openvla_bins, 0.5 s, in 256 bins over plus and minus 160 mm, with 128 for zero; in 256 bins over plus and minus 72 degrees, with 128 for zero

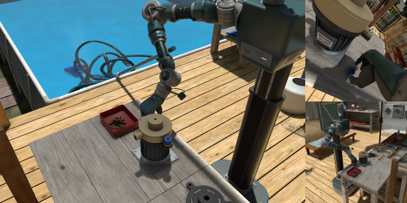R -3 98 1189, 0 79 62, -82 35 -45, 23, tips 15 20 124, 16 74 125, 6 43 74, -10 40 66, -21 39 60. Base. Camera 856, 0 -79 -62

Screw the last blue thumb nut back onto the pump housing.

127 137 135 128 128 128 56 128 130 128 127 126 128 128 128 128 128 128 128 128 128 128 128 128 128
